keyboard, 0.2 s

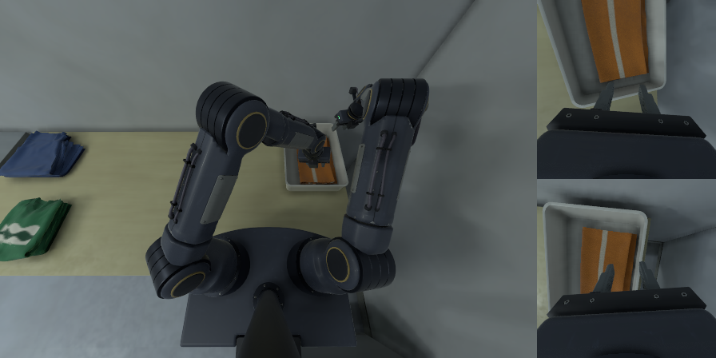R 330 625 603, -9 95 30, 98 3 20, 45. L 198 628 405, 32 93 20, 94 -28 -22, 44. Base. Head 0 62. Camera 813, 0 88 47, 100 0 0

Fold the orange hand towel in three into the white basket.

R> d6 r11 s18 q3 z4 L> a33 r9 s2 i1 e3 j1 z4
